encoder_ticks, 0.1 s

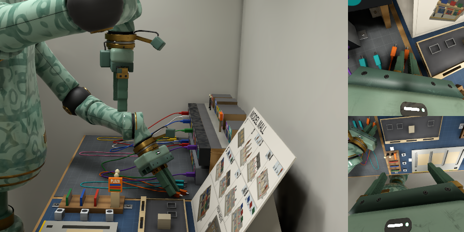R joints 114 49 -98 133 -108 104 -131, 325 -177 299, 0 0 -100, 0 -100 0, 110. L joints 39 16 -68 90 38 -62 44, 484 -32 20, 49 -42 -76, -65 -76 -1, 11. Torso joints 415. Base. Camera 222 -1349 539, 19 96 -23, 98 -18 3
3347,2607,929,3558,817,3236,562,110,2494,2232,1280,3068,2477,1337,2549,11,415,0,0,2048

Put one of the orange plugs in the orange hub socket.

3347,2607,929,3559,817,3236,562,110,2514,2242,1295,3141,2517,1244,2601,0,415,0,0,2048
